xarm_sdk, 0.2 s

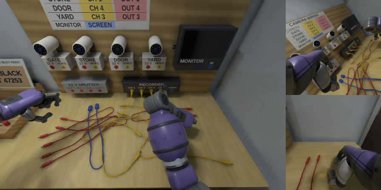R 512 -185 47, 41 -19 -89, -42 -91 0, 12, tips 17 28 107, 17 66 108, 6 43 74, -10 40 66. L 458 313 183, 39 -20 -90, -80 42 -44, 13, tips 17 -27 107, 17 -67 108, 7 -43 74, -10 -40 67. Base. Head 0 43. Camera 177 0 514, 74 0 -68, 0 -100 0
right.set_servo_cartesian([511.6, -184.9, 47.4, 179.9, -27.0, -24.5])
right.set_gripper_position(108)
right.move_thumb(17.3, 27.6, 106.6)
right.move_index(17.3, 66.3, 107.6)
right.move_middle(6.1, 43.3, 74.1)
right.move_ring(-9.9, 40.3, 65.9)
left.set_servo_cartesian([457.9, 313.4, 183.3, -154.1, 0.1, -117.6])
left.set_gripper_position(114)
left.move_thumb(17.5, -27.4, 106.6)
left.move_index(17.2, -67.0, 107.9)
left.move_middle(6.6, -43.5, 74.2)
left.move_ring(-10.1, -39.8, 66.5)
base.move(0.0, 0.0, 0.0)
head.move(-0.1, 42.5)

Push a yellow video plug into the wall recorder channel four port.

right.set_servo_cartesian([511.6, -184.9, 44.4, 180.0, -27.0, -24.6])
right.set_gripper_position(112)
right.move_thumb(17.1, 26.8, 106.4)
right.move_index(17.0, 66.3, 107.6)
right.move_middle(6.1, 43.3, 73.6)
right.move_ring(-10.0, 40.3, 66.0)
left.set_servo_cartesian([458.0, 313.4, 182.9, -154.2, 0.0, -117.6])
left.set_gripper_position(113)
left.move_thumb(17.5, -27.5, 106.6)
left.move_index(17.2, -66.9, 107.9)
left.move_middle(6.6, -43.5, 74.3)
left.move_ring(-10.2, -39.8, 67.1)
base.move(-0.1, 0.2, 0.0)
